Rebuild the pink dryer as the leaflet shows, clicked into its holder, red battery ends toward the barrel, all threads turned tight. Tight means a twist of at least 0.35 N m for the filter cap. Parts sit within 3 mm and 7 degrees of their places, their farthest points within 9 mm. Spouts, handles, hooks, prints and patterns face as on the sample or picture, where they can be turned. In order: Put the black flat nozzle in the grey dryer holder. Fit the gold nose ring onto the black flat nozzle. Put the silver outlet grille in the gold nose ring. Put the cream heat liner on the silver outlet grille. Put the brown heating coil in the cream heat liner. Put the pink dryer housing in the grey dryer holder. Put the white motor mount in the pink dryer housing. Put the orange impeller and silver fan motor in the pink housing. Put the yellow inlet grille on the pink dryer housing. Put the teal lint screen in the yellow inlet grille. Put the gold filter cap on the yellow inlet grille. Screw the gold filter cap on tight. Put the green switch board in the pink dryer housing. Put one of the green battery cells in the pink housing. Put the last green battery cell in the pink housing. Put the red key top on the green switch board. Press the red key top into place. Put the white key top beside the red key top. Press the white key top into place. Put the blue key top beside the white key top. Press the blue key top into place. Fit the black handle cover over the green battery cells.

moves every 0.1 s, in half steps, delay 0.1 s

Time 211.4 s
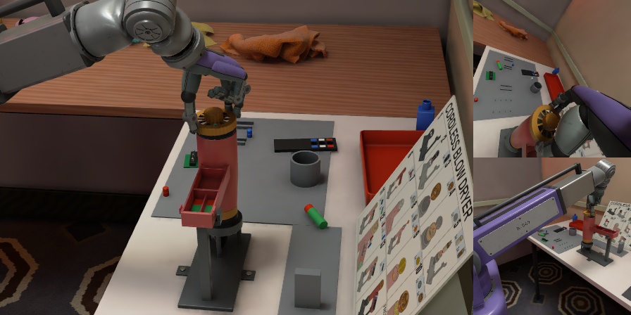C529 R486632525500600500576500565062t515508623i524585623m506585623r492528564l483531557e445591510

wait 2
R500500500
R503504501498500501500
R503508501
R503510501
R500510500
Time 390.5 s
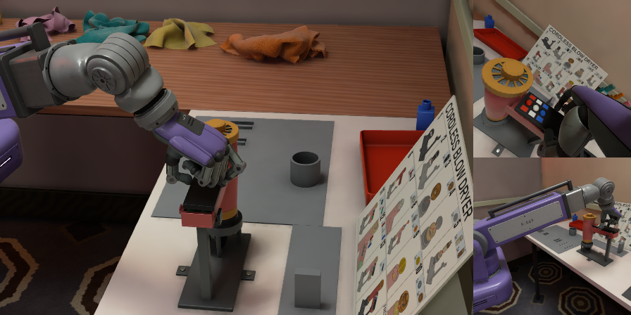C529 R482649499497600505599504484016t517522605i517574604m507533570r492529564l483531557e435606510

R498500501500504500500
R498500501500498500500
R499500498500494500500
R499500498500494500500
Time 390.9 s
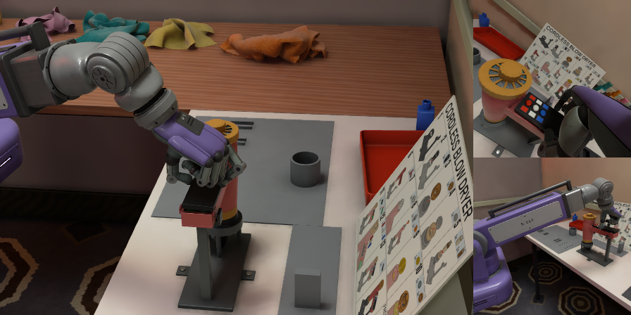C529 R482649499497600505598504482016t516522605i517574604m507533570r492529564l483531557e435606510

hold
hold
hold
R500504500
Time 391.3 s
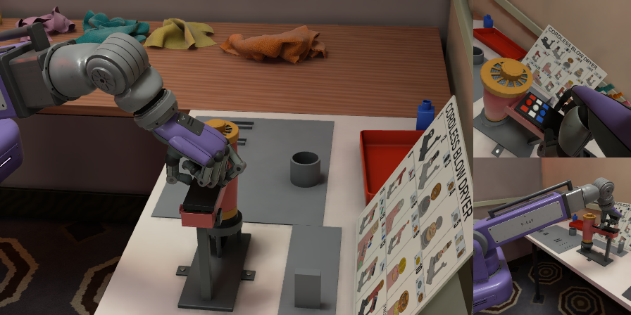C529 R482649499497600505599504484016t517522605i517574604m507533570r492529564l483531557e435606510

R500508500
R499498498
hold
hold
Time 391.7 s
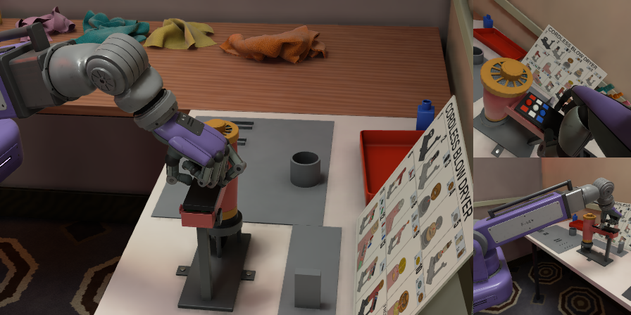C529 R482649499497600505599504484016t517522605i517574604m507533570r492529564l483531557e435606510

R498500501
hold
hold
R500500500500496500500
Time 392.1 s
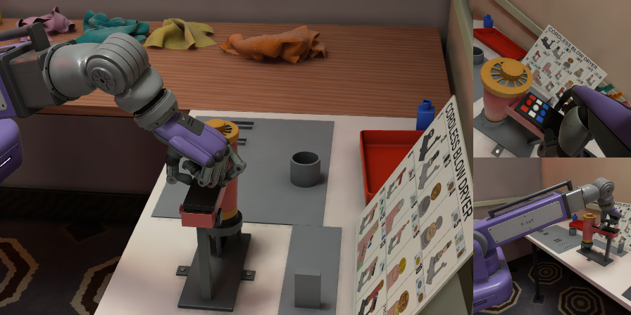C529 R482649499497600505599504484016t517522605i517574604m507533570r492529564l483531557e435606510

R500500500500492500500
R497500499500490500500
R497500499500490500500
R499500498500498500500
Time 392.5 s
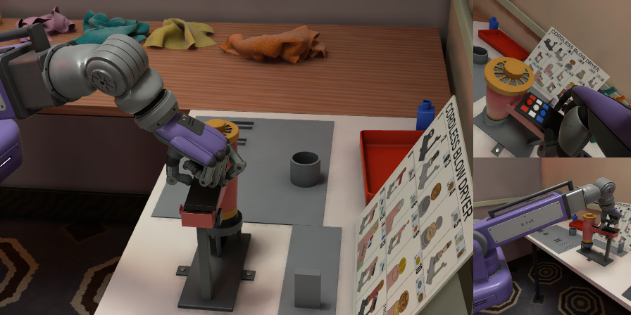C529 R482649499497600505599504490016t517522605i517574604m507533570r492529564l483531557e435606509

R500500500501506502500
R498500501501512502500
R497500499500514500500
R499500498500514500500
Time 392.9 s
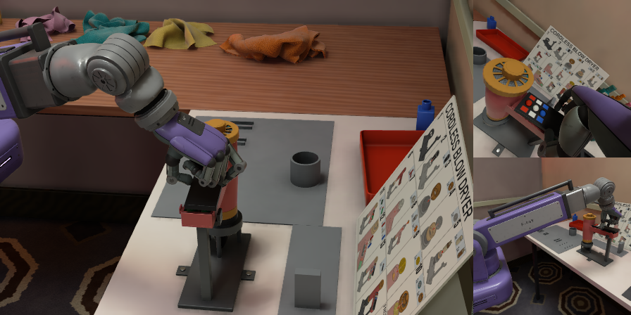C529 R482649499497600505599504485016t516522605i517574604m507533570r492529564l483531557e435606509

R499500498500512500500
hold
R498500501500498500500
R500500500500492500500t501506499
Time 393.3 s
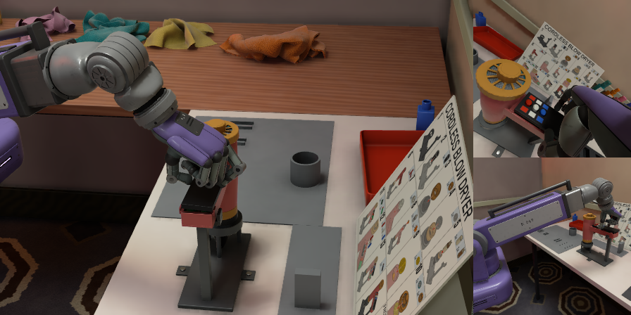C529 R482649499497600505598504479016t516522605i517574604m507533570r492529564l483531557e435606511

R499500498500490500500
R499500498
R498500501500496500500
hold
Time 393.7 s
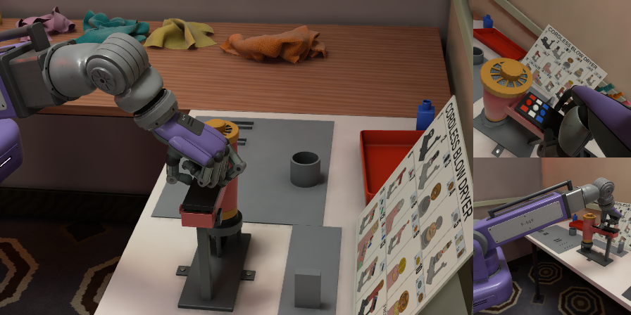C529 R482649499497600505599504484016t517522605i517574604m507533570r492529564l483531557e435606510

hold
R499500498
R499502498
R499508498
R500512500
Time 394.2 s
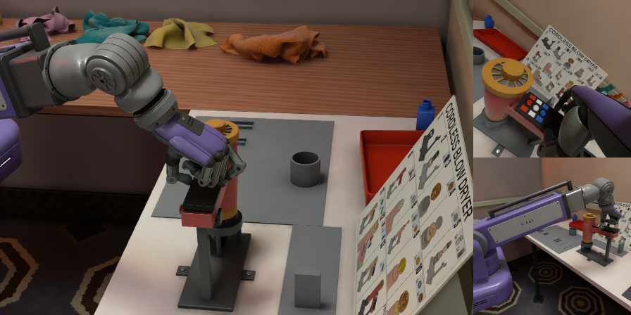C529 R482649499497600505599504485016t517522605i517574604m507533570r492529564l483531557e435606510

R499498498
hold
hold
hold
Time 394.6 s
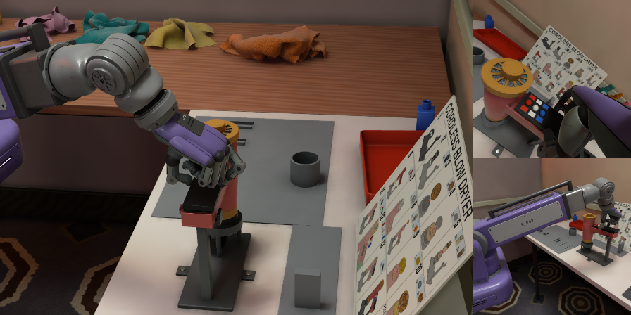C529 R482649499497600505599504485016t517522605i517574604m507533570r492529564l483531557e435606510

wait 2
R498490501
R498484501
R497486499
R499494498
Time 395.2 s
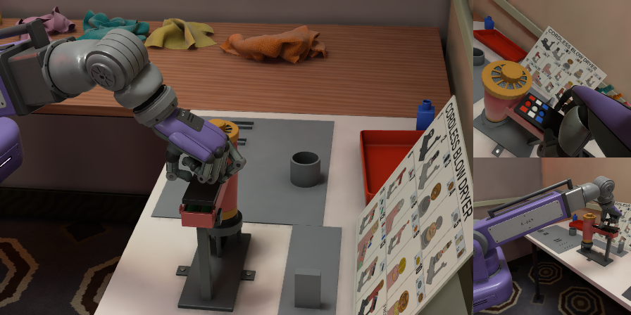C529 R482647499497600505599504485016t517522605i517574604m507533570r492529564l483531557e435604510

hold
hold
hold
hold
R499500503
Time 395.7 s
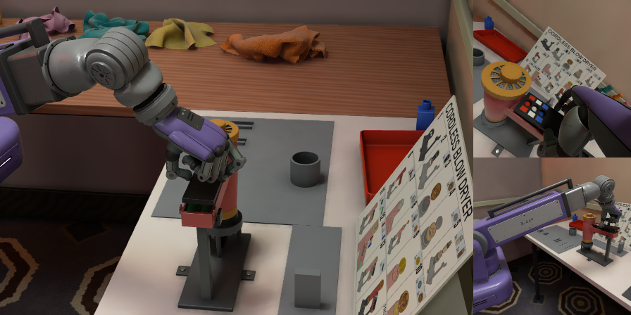C529 R482647499497600505599504485016t517522605i517574604m507533570r492529564l483531557e435604510

R499504503
R499508503
R498510501
R500510500
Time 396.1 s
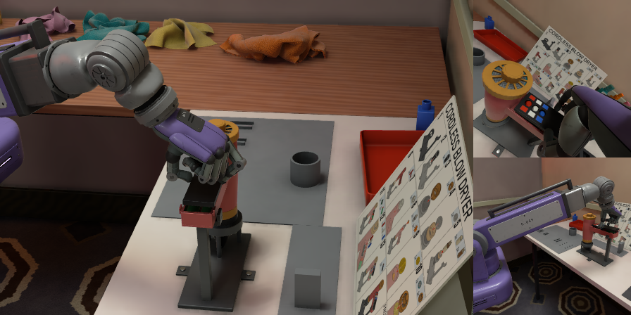C529 R482648500497600505599504485016t517522605i517574604m507533570r492529564l483531557e435605510

R499510498
R497498499
hold
R500498500
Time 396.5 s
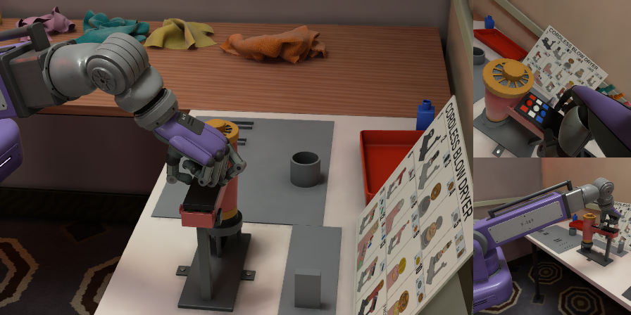C529 R482649500497600505599504485016t517522605i517574604m507533570r492529564l483531557e435606510

hold
hold
hold
R499500498500498500500
R499500498500496500500
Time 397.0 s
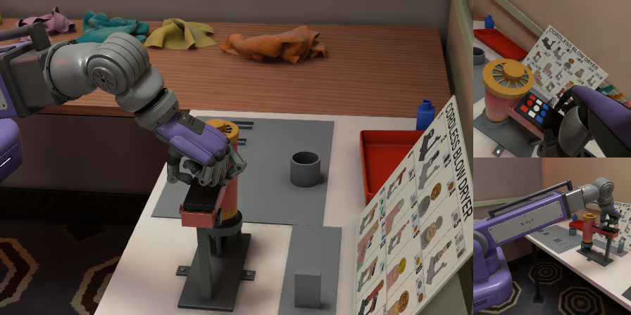C529 R482649500497600505599504485016t517522605i517574604m507533570r492529564l483531557e435606510

R499500498500494500500
hold
R498500501500500500500
R498500501500504500500
